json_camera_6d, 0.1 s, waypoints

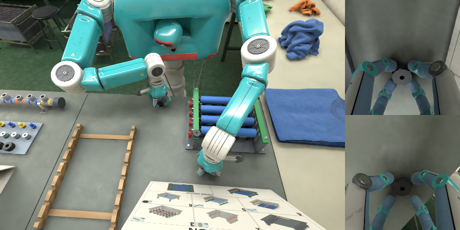R -59 -61 809, 3 56 83, 33 -79 52, 38, tips 0 -26 123, 25 0 123, 0 25 123, -26 0 123. L 128 194 639, 2 57 82, 65 62 -44, 27, tips 0 20 123, 20 0 123, 0 -21 123, -19 0 124. Base. Camera 1417, -3 -56 -83
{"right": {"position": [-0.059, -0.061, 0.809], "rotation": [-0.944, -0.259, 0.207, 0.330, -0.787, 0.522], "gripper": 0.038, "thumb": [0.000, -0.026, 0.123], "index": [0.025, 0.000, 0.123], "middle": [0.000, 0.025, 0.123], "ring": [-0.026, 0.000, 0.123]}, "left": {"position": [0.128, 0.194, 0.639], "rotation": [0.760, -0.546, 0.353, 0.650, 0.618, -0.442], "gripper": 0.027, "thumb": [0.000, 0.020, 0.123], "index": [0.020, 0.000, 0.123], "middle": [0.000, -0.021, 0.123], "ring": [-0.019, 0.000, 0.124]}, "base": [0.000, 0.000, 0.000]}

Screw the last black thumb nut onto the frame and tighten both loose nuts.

{"right": {"position": [-0.059, -0.056, 0.816], "rotation": [-0.942, -0.263, 0.209, 0.335, -0.780, 0.529], "gripper": 0.037, "thumb": [0.000, -0.026, 0.123], "index": [0.025, 0.000, 0.123], "middle": [0.000, 0.024, 0.123], "ring": [-0.025, 0.000, 0.123]}, "left": {"position": [0.128, 0.194, 0.639], "rotation": [0.760, -0.546, 0.353, 0.650, 0.618, -0.442], "gripper": 0.012, "thumb": [0.000, 0.015, 0.121], "index": [0.014, 0.000, 0.121], "middle": [0.000, -0.015, 0.121], "ring": [-0.011, 0.000, 0.120]}, "base": [0.000, 0.000, 0.000]}
